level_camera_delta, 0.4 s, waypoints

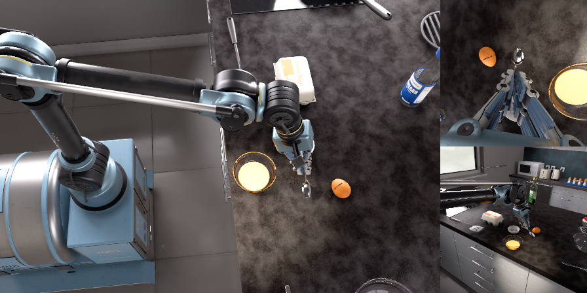R 200 964 426, 33 93 -13, -93 34 10, 7. Camera 1980, -1 90 44, 100 2 0

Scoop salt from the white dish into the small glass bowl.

R463510598511468455499
